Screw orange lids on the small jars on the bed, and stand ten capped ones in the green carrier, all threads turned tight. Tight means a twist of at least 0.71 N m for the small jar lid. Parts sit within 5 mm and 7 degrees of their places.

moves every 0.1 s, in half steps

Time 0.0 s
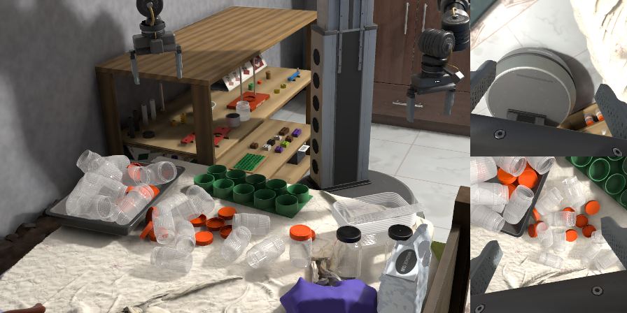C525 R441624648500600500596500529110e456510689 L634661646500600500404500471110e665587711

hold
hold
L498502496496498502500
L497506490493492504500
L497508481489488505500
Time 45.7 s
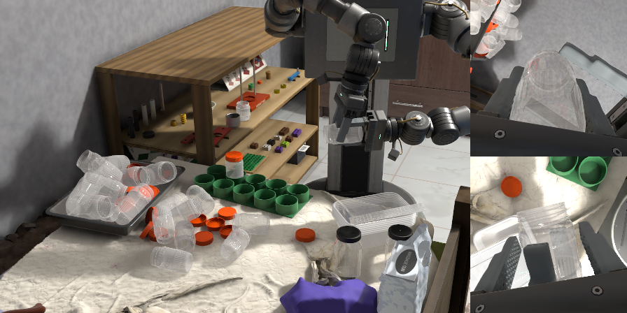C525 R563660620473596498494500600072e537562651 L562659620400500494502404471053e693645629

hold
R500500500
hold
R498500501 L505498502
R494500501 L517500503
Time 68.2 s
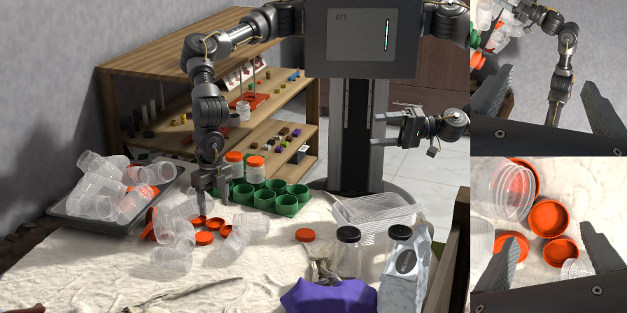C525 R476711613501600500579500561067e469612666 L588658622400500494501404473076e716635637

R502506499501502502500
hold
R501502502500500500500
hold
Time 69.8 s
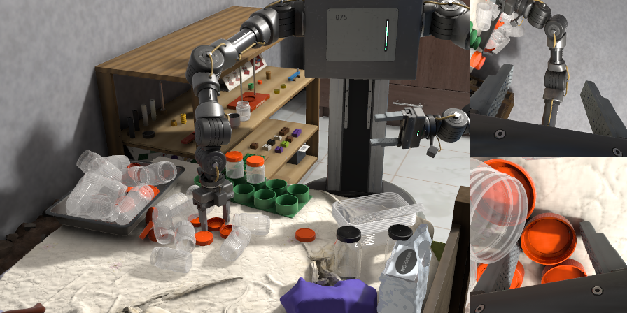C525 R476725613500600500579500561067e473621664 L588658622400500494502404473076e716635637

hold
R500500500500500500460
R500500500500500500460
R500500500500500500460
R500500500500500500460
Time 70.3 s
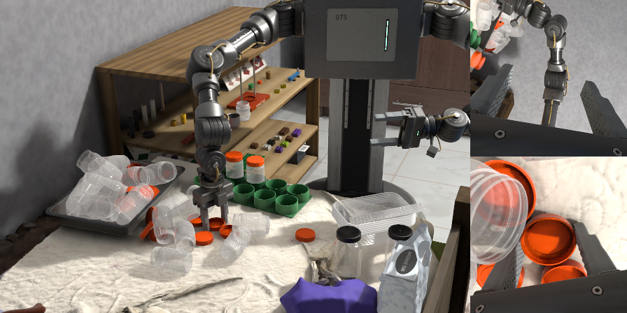C525 R476725613500600500579500561055e473621664 L588658622400500494502404473076e716635637

R500500500500500500490
R500500500500500500490
R500498500500500500490
R500490500
R500478500
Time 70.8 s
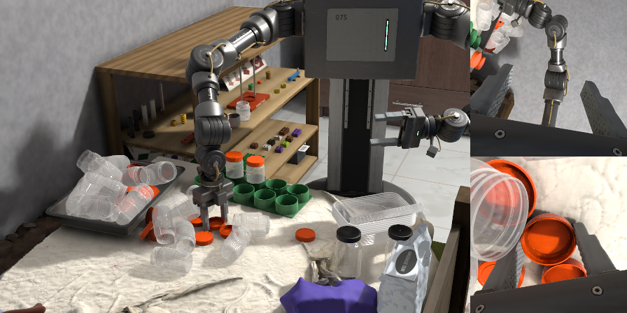C525 R476724613500600500579500561054e473621664 L588658622400500494501404473076e716635637

R503460501501500497500
R503444501501500493500
R506428499501498484500
R514420502501496475500
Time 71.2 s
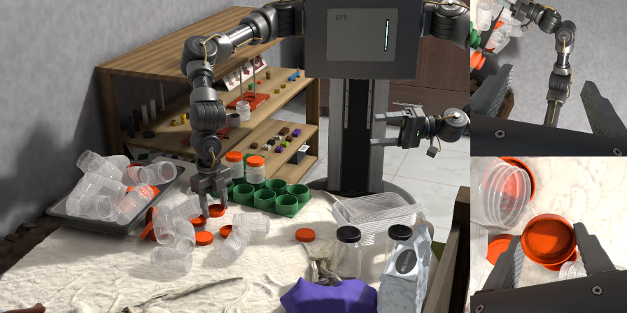C525 R477711613508600500578493562054e469615667 L588658622400500494502404473076e716635637

R529424503502494468500
R545434504501494463500e484468513
R561444505501494462500
R575450507500492460500
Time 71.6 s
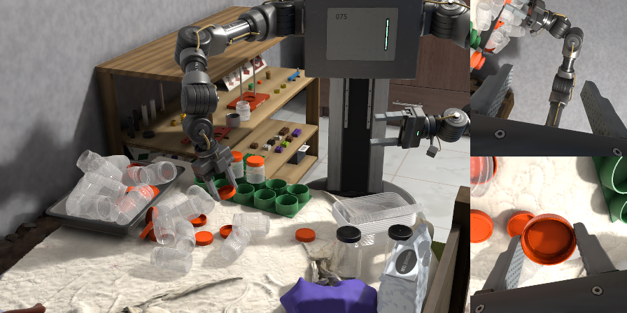C525 R488698614533594502571474565054e465608670 L588658622400500494502404473076e716635637

R583454509500492460500
R585454508500494460500
R587454507499494458500
R586454506499494458500
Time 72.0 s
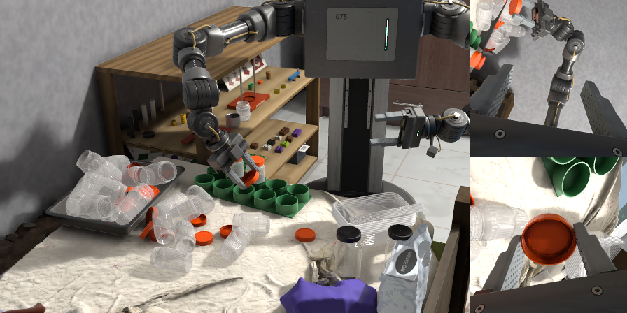C525 R503689615556583503559458568054e463609673 L588658622400500494502404473076e715635637

R584454506499496458500
R583452509500496460500
R583452509497496459500
R582452507497496459500
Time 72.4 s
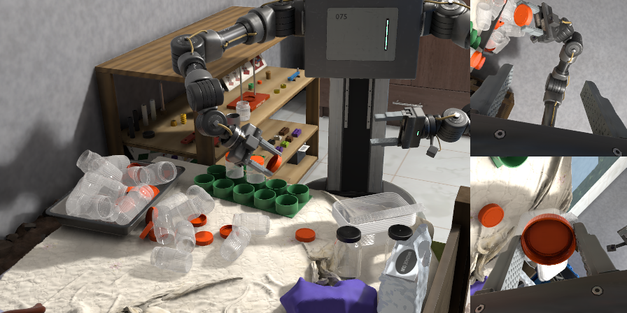C525 R523678617579561505540442571054e461615676 L588658622400500494502404473076e716635637

R584452506497496459500
R584450506497496459500 L498500501
R582450507494498458500e497546513 L491500500
R580450506494498458500e503552514 L477500498
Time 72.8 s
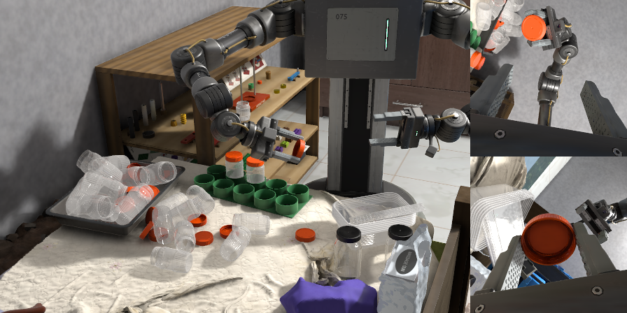C525 R540668619593535506520435573054e461624678 L587659622400500494502404473076e715635637

R578452507497498459500e511560512 L456500498
R577458506498500461500 L438500498
R572466506497500463500 L428500496500498500500
R564474506496500466500 L428500496
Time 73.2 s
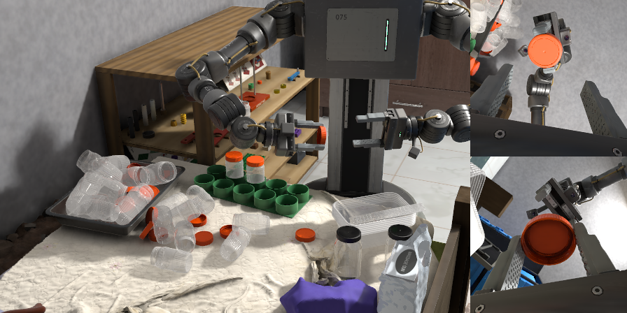C525 R556660620599510506502434575054e464636679 L574659621400500494502404473076e705639632

R545484504497500477500 L442500496
R530494502497500486500 L461500498e462502483
L482500500
hold
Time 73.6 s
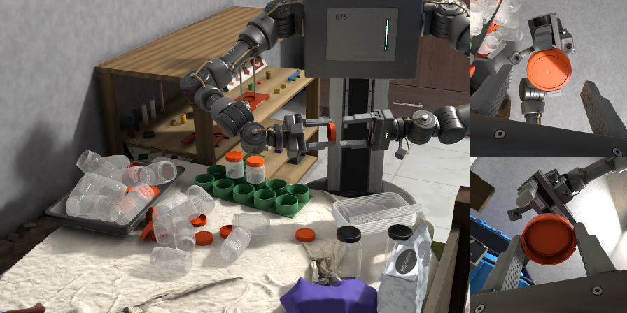C525 R561658620600500506495435576054e468643680 L567659621400500494502404473076e697641629

R500500500500500500500
hold
hold
R504500500 L496500500
R509500500 L488500499
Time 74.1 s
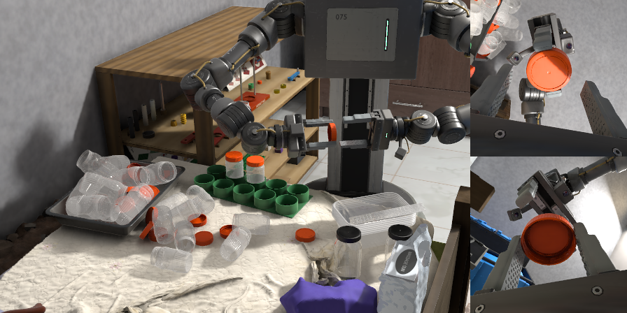C525 R562658620600500506495435576054e468643680 L566659621400500494502404473076e696641629

R514500502 L483500497
R514500502 L479498499
R514500502 L482498500
R512500501 L489500501500500500460
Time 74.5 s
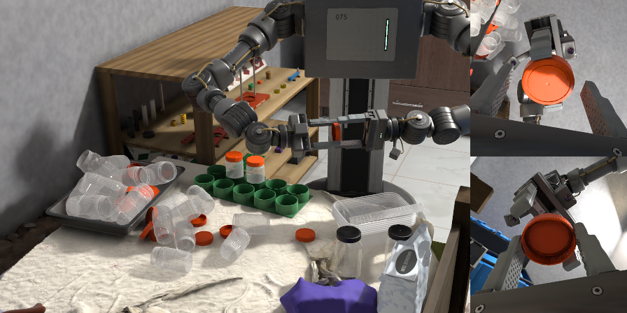C525 R565659620600500506495435576054e469644679 L563658620400500494502404473076e693641628

L494500501500500500460
L496500500500500500460
L497500499500500500460
L500500500500500500490
L500500500500500500490
L500500500500500500490
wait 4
R501500502500500500518
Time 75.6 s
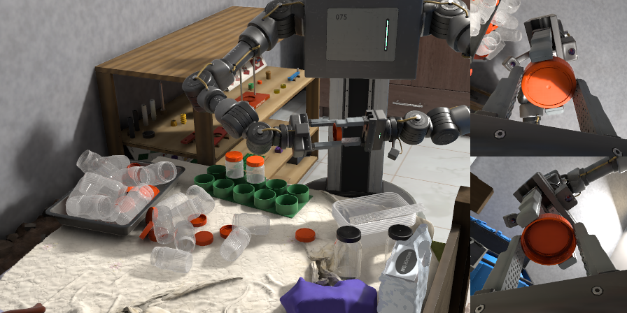C525 R565659620600500506495435576054e469645679 L562659620400500494502404473055e692642627

hold
hold
hold
hold
hold
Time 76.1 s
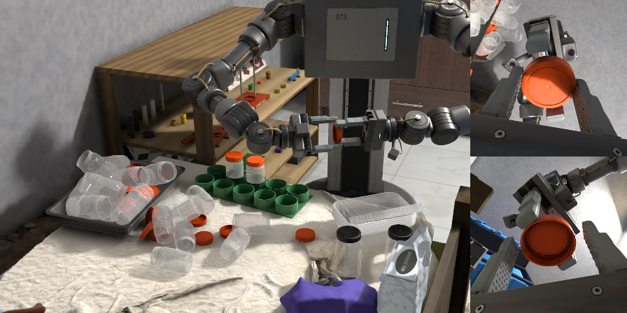C525 R565659621600500506495435576072e469645679 L562659620400500494502404473055e692642627

R497498499 L507500501
R495498498 L519500502
R488500499 L535500502
R482502500 L554498504
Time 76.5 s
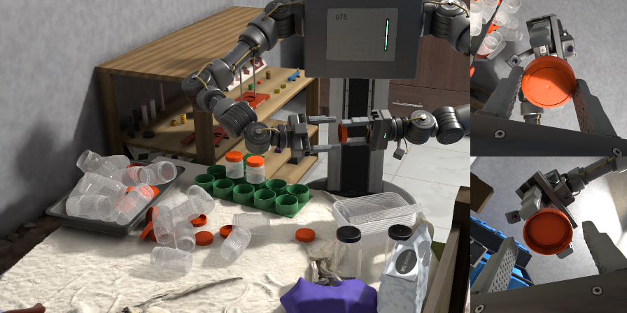C525 R564659620600500506495435576072e469644679 L567659621400500494502404473055e696641629

R471504501502500504490 L560500503e554484517
R462508504502500508500 L554500504
R451516509502500517500 L537500501
R445526515502500526500 L516498501
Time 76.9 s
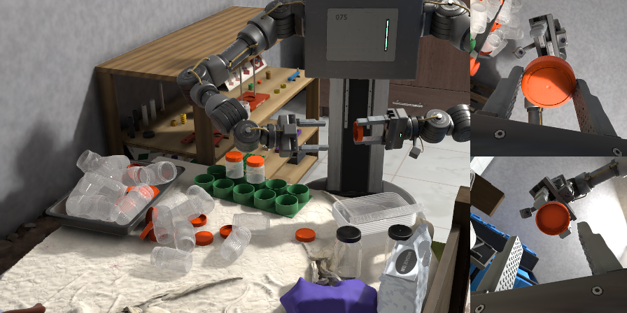C525 R555661622599509506501434575062e465641681 L577659621400500494502404473055e705639632

R437534517504502534500
R431538519506502538500
R430538522507504539500
R430538522506504542500e471442517
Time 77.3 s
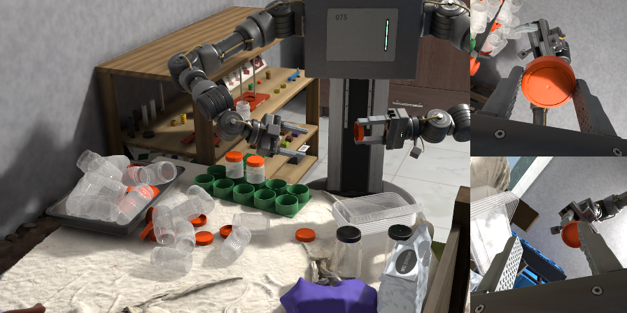C525 R541669626594534504521434572062e458630685 L577658621400500494502404473055e706639632

R430538522506504542500e475444513
R430538520505504540500e480450513
R428540521505504540500
R428538521505506540500
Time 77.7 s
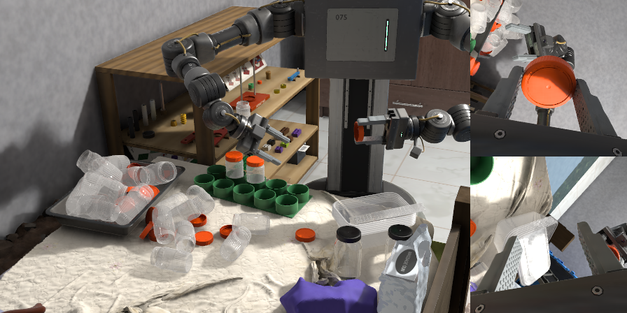C525 R526677630580560503542441569062e453620688 L577658621400500494502404473055e706639632

R428536521505506540500
R426536522505506540500
R426536522503506541500
R428536521502508539500
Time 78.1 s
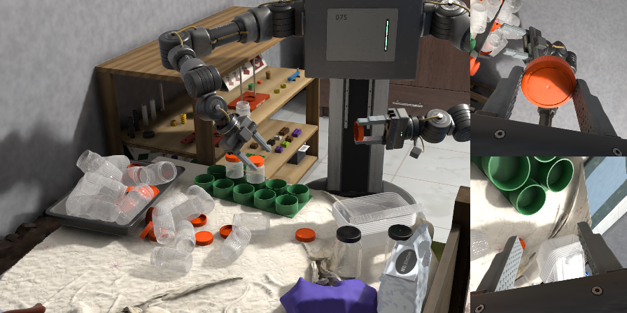C525 R510685635560580501560454565062e450615691 L577658621400500494502404473055e706639632

R425534520502508539500
R425534520502508539500
R423534521503508541500
R424534523502508539500e495486507
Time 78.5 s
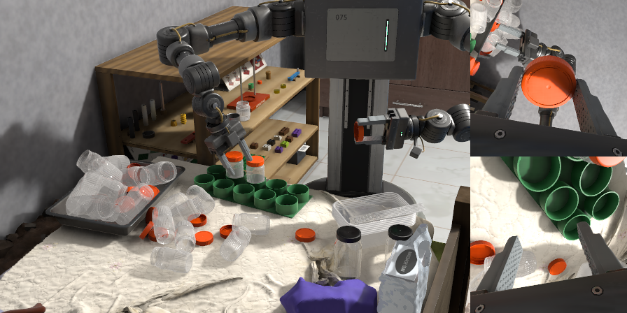C525 R495692639535594500575472560062e449612694 L577658621400500494502404473055e706639632

R423532521500510540500
R425530520499510541500
R423532521499510541500
R423530521498508539500
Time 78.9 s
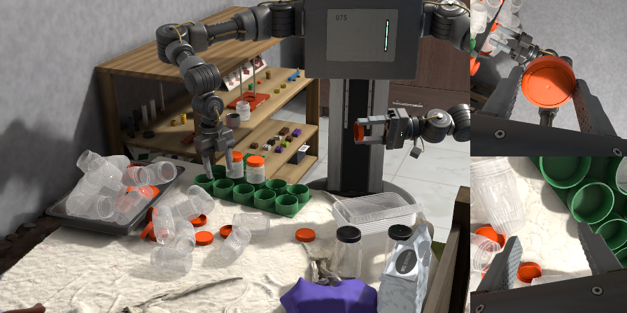C525 R481698643511599497583493555062e448611696 L577658621400500494502404473055e706639632

R428528521499508537500e501490497
R438524518498508532500e502486495
R450518512498506526500
R467512510498504519500
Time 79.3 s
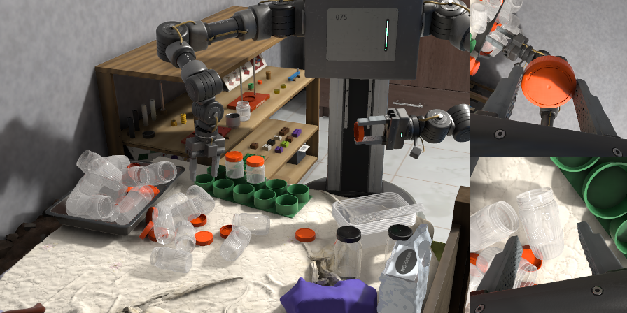C525 R466703647486599496585514550062e448610696 L577658621400500494502404473055e706639632

R480506506499502512500
R493502504500502504500
hold
hold
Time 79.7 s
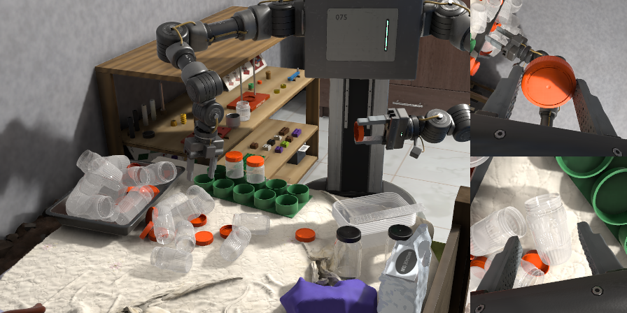C525 R465704647482598496585517549062e448610696 L577658621400500494502404473055e706639632

R499508498
R497518499
R493534499499500498500
R491546500497500499500
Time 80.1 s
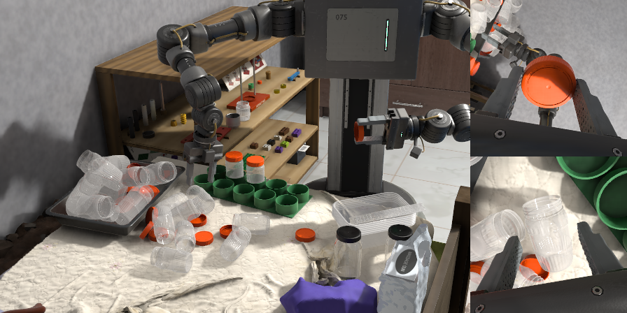C525 R464709647483598495585517549062e448612696 L577658621400500494502404473055e706639632

R490554498
R490556498497500499500
R492550497
R493538499
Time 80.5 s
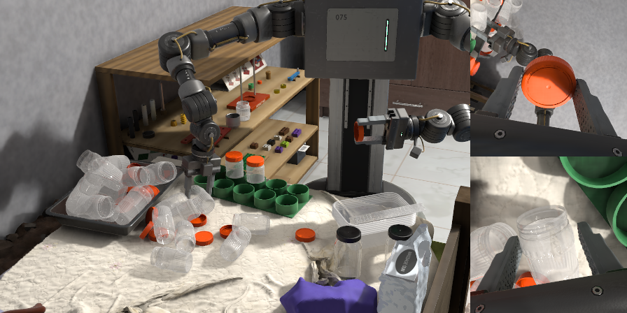C525 R462719646483598494585517549063e449618696 L577658621400500494502404473055e706639632

R497524499
R500514500499500498500
R500508500499502498460
R498502501500502500460
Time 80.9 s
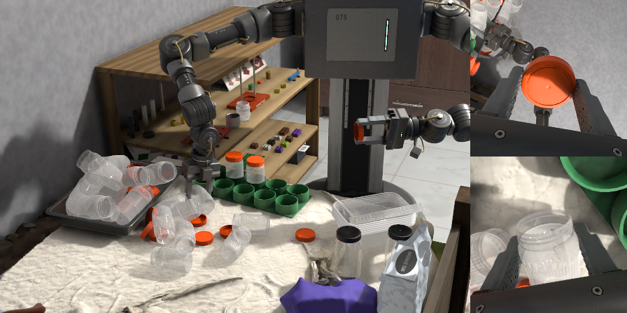C525 R461722646484598494586517548057e449620696 L577658621400500494502404473055e706639632

R500500500500500500460
R500498500500500500490
R500494500500500500490
R503486501500500500490
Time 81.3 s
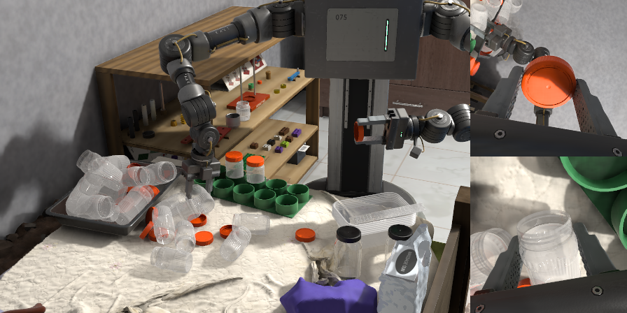C525 R461722646484598494586517549054e449620696 L577658621400500494502404473055e706639632

R505470502500498500490e497478499
R506448504500496500500
R513430500502490499500
R525420496505482497500
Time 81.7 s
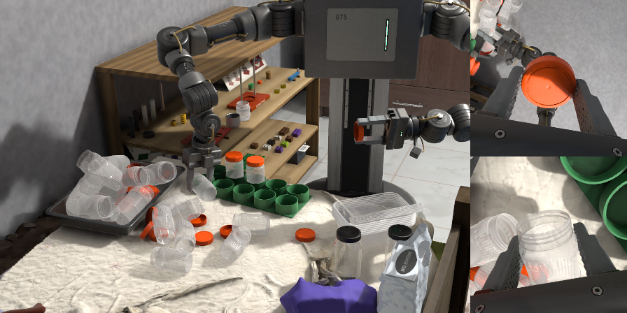C525 R464710647484599494583517553054e448614697 L577658621400500494502404473055e706639632

R544420484505474497500
R562426477508468498500e518446455
R579436471508464498500e533430436
R593442466507464496500e541436430
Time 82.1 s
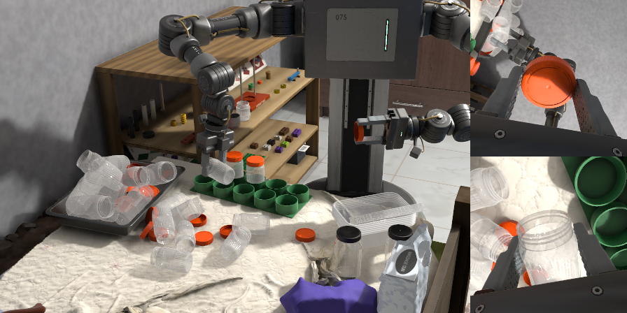C525 R477695642487599495569512572054e451603689 L577658621400500494502404473055e706639632

R599448465507464496500e551440424
R601450464507462496500e557446426
R600448462506462495500e557454435
R601450464506464495500e561450440
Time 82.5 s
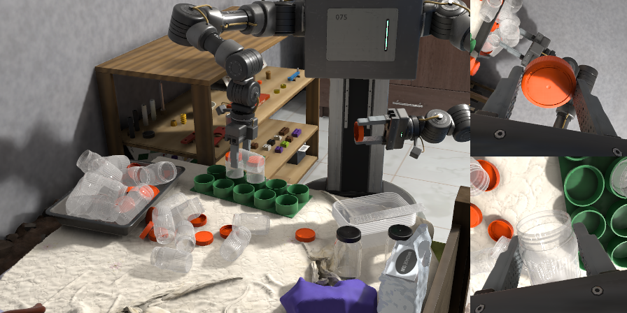C525 R498685634491600497547507588054e462592675 L577659621400500494502404473055e706639632

R600448462504464495500e572446439
R601448464504464495500e573448445
R601448464504462495500
R600448462504462495500
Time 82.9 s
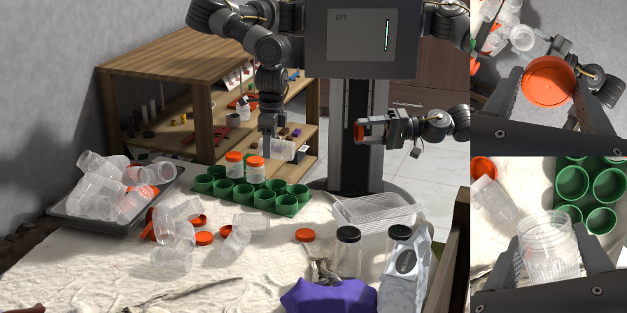C525 R519674627495600498522503597054e477582663 L577658621400500494502404473055e706639632

R599450465504464494500
R602452466502464495500
R597458471502466495500
R592468478502468495500e571474473
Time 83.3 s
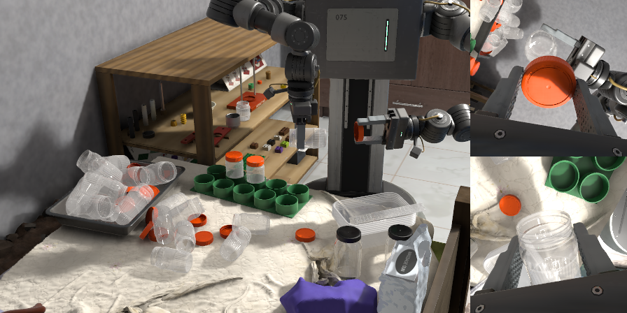C525 R540665620498600500497500600054e493576655 L577658621400500494502404473055e706639632

R571480486503468496500
R551488494501464497500
R529496499499454498500
R512500501499440498500
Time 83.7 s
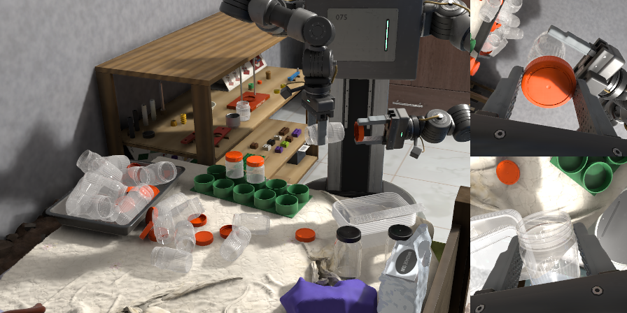C525 R550663619500600500468500595054e502573652 L577658621400500494502404473055e706639632

R503500501499420498500
R500498500500402500500
R500498500500390500500
R500500500500386500500
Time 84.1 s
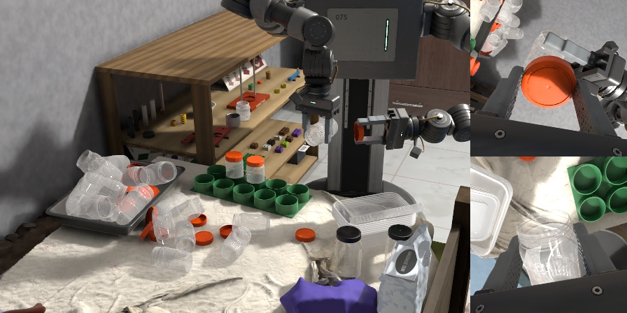C525 R550662619500600500414500551054e503570652 L577658621400500494502404473055e706639632

R500500500499386498500
R498500501500386500500
R498498501500386500500 L496500500
R500500500500384500500e510478506 L489500501
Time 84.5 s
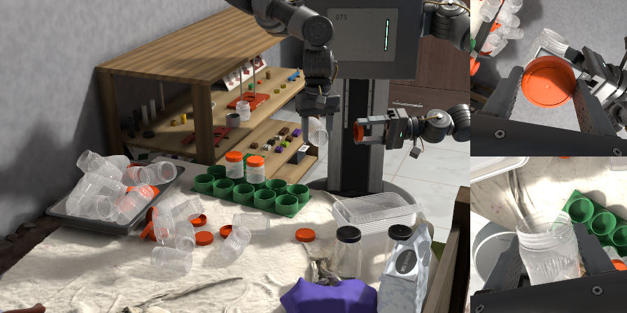C525 R550662619500600500404500471054e505567653 L576658621400500494502404473055e706639632

R500500500499386498500 L475500499
R500500500499386498500 L461500498
R500500500499388498500e514478506 L450500499
R500498500500386500500 L447500498
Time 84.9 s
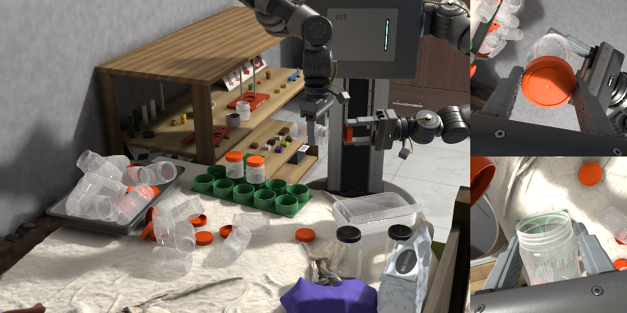C525 R550663619500600500455500410054e507563655 L568658621400500494502404473055e699641630

R500498500500398500500 L454500499
R500500500500420500500 L468500498
R500500500500450500500 L482500500
R500500500500476500500e497504499
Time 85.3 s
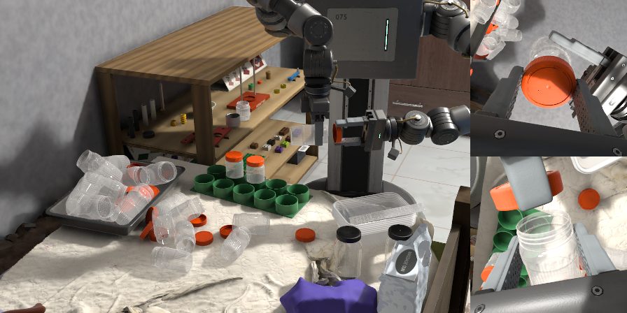C525 R550663619500600500505500400054e510560655 L562659621400500494502404473055e692642628

hold
hold
hold
R506500504500498500500
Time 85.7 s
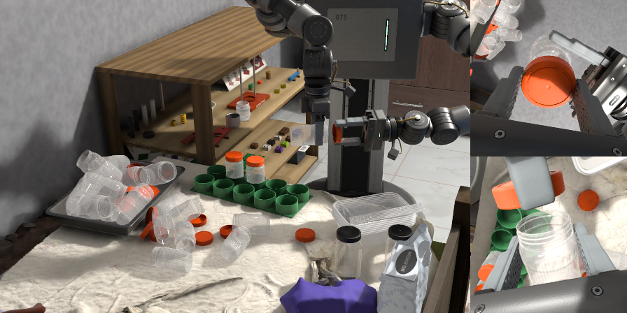C525 R550663619500600500506500400054e509560655 L562659621400500494502404473055e692642628

R511500503500496500500
R518500504500494500500
R523500506500492500500
R525500505
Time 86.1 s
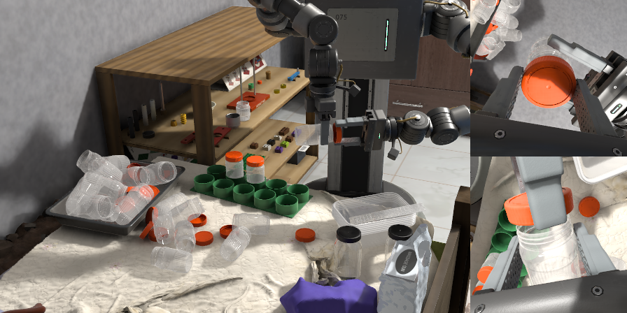C525 R554663620500600500511500401054e512560654 L562659620400500494502404473055e692642628

R524500503501496502500
R517500503
R512500501 L500500500496502500500
L497498499472502498500e496488493
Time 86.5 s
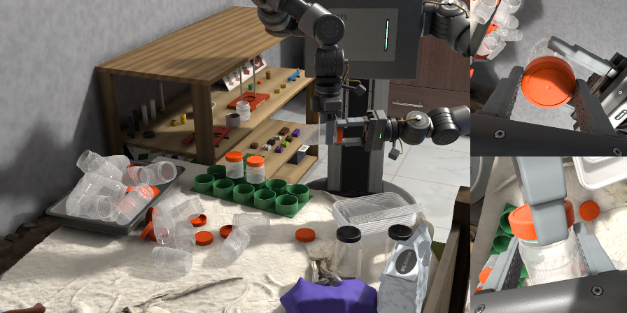C525 R556663620499600500511501401054e515560654 L562659621400500494502403476055e693642628

L495498498445500497500
R504500503499498498500 L495498498417500495500e490482489
L495498498398500494500
L496498500389500494500e489480488
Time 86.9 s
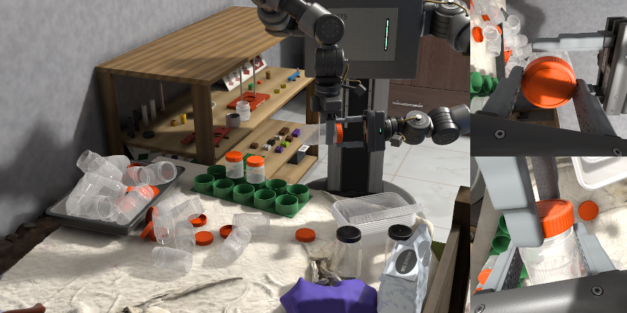C525 R556663620499600500511500401054e515560654 L562659621400500494498404527055e692639626

L496498500387500495500
R505500502 L496498497385500494500
L496498497386502493500e487480488
L496498500387502495500
